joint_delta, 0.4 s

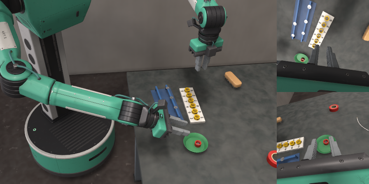R joints 79 20 -94 58 -56 18 -41, 866 -18 104, 57 69 -44, 77 -64 -2, 32. L joints 100 23 -101 59 102 -89 12, 760 194 198, -1 0 -100, 38 93 -1, 20. Torso joints 640. Camera 1218 -604 889, -51 52 -68, 70 71 2

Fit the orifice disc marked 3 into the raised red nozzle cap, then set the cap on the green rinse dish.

done
